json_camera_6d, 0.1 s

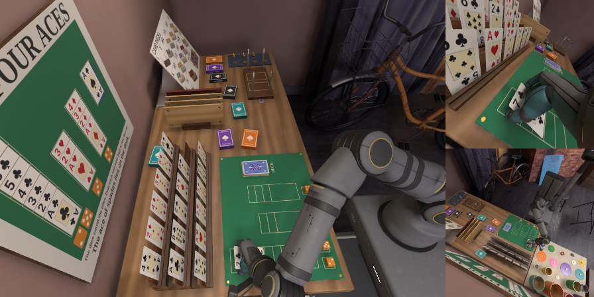R 43 300 636, -27 62 74, -5 -77 63, 28, tips 12 12 105, 12 68 106, 5 36 57. Base. Camera 1524, -4 -64 -77
{"arm": {"position": [0.043, 0.300, 0.636], "rotation": [-0.963, -0.134, -0.235, -0.048, -0.772, 0.634], "gripper": 0.028, "thumb": [0.012, 0.012, 0.105], "index": [0.012, 0.068, 0.106], "middle": [0.005, 0.036, 0.057]}, "base": [0.000, 0.000, 0.000]}

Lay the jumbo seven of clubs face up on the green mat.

{"arm": {"position": [0.043, 0.300, 0.636], "rotation": [-0.963, -0.134, -0.235, -0.048, -0.771, 0.635], "gripper": 0.030, "thumb": [0.012, 0.010, 0.105], "index": [0.012, 0.069, 0.106], "middle": [0.005, 0.036, 0.058]}, "base": [0.000, 0.000, 0.000]}
